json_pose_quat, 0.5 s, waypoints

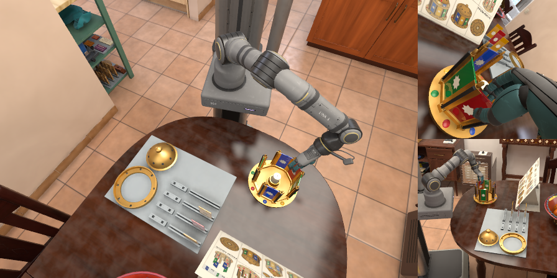R 392 324 126, 0 -4 -100, 53 -85 4, 18, tips 13 24 105, 18 54 106, 4 55 106. Base. Camera 776 93 918, -48 -13 -87, -22 97 -2
{"arm": {"position": [0.392, 0.324, 0.126], "rotation": [0.020, 0.961, 0.275, -0.006], "gripper": 0.018, "thumb": [0.013, 0.024, 0.105], "index": [0.018, 0.054, 0.106], "middle": [0.004, 0.055, 0.106]}, "base": [0.000, 0.000, 0.000]}

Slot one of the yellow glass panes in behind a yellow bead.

{"arm": {"position": [0.404, 0.309, 0.227], "rotation": [0.007, 0.958, 0.288, -0.013]}}
